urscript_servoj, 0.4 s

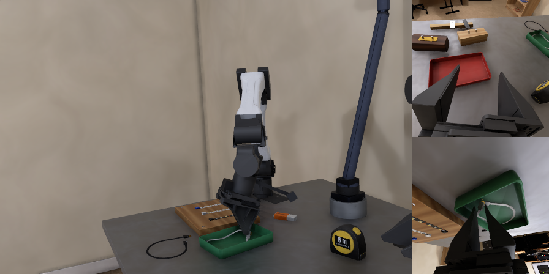R joints 46 17 107 47 109 65, 318 -59 862, 34 -12 -93, 35 94 0, 17. L joints -57 -17 153 37 26 92, 298 351 954, 78 -44 -44, -53 -85 -9, 75. Camera 934 771 1280, -52 -84 -17, -84 54 -7
servoj([0.8029, 0.2947, 1.8736, 0.8183, 1.9060, 1.1382]) # right
rq_move(198) # right
servoj([-0.9969, -0.2991, 2.6723, 0.6394, 0.4591, 1.6123]) # left
rq_move(0) # left

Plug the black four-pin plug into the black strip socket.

servoj([0.8029, 0.2947, 1.8292, 0.8812, 1.9060, 1.1382]) # right
rq_move(197) # right
